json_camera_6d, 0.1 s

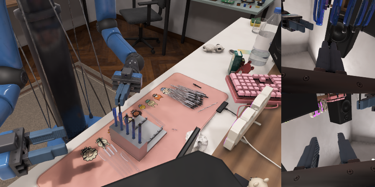R -183 108 475, 94 -21 26, -33 -61 72, 40. L -62 19 630, -18 61 -77, 98 13 -13, 4. Base. Camera 1375, 1 -77 -64
{"right": {"position": [-0.183, 0.108, 0.475], "rotation": [-0.007, 0.764, 0.645, -0.331, -0.611, 0.719], "gripper": 0.040}, "left": {"position": [-0.062, 0.019, 0.630], "rotation": [-0.017, 0.781, 0.625, 0.984, 0.125, -0.129], "gripper": 0.004}, "base": [0.000, 0.000, 0.000]}

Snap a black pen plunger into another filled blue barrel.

{"right": {"position": [-0.182, 0.109, 0.475], "rotation": [-0.008, 0.763, 0.646, -0.331, -0.611, 0.719], "gripper": 0.040}, "left": {"position": [-0.062, 0.023, 0.635], "rotation": [-0.015, 0.770, 0.638, 0.984, 0.125, -0.128], "gripper": 0.000}, "base": [0.000, 0.000, 0.000]}
